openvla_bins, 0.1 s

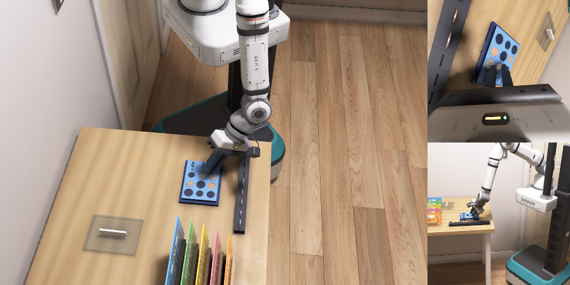R -11 74 1323, -54 74 42, -69 -10 -71, 12. Base. Camera 1123, 0 -62 -78

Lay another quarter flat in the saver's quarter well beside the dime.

133 126 126 120 138 125 32 128 128 128
